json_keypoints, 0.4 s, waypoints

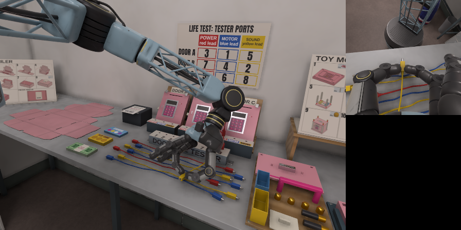R 552 267 37, -60 -30 -74, -57 82 13, 5, tips 0 -17 157, 30 108 170, 0 12 160, -30 111 168. Base. Camera 375 -188 402, 27 90 -34, 96 -27 5
{"arm": {"points": [623.7, 303.3, 125.7, 559.0, 257.1, 34.9, 544.8, 277.5, 38.1], "thumb": [0.0, -16.8, 157.5], "index": [30.3, 108.2, 169.5], "middle": [0.0, 11.5, 159.7], "ring": [-30.3, 111.1, 167.7]}, "base": [0.0, 0.0, 0.000]}

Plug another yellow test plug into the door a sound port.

{"arm": {"points": [624.3, 306.9, 128.1, 558.6, 263.0, 37.2, 547.3, 279.3, 39.8], "thumb": [0.0, -9.7, 154.4], "index": [30.3, 99.1, 174.8], "middle": [0.0, 0.5, 153.6], "ring": [-30.3, 99.0, 175.1]}, "base": [0.4, 0.0, 0.000]}
